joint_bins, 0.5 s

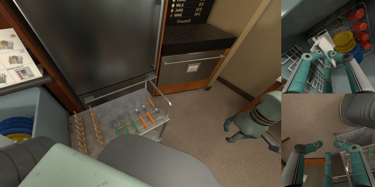R joints 79 61 -82 123 -132 112 115, 402 -289 441, 0 0 -100, -1 100 0, 34, tips 0 -25 146, 22 12 146, -21 12 147. L joints 130 129 -99 72 103 -129 -55, -1 775 382, -3 2 -100, -74 67 3, 2, tips 0 7 146, 7 -7 144, -8 -7 143. Torso joints 356. Base. Head 20 48. Camera 97 29 914, 63 23 -74, 34 -94 0

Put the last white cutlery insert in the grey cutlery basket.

127 128 128 128 128 127 128 61 128 128 128 128 128 128 128 128 128 157 149 121 123 95 156 92 0 128 128 128 129 129 128 128 128 128 129 128 128 128 128 128
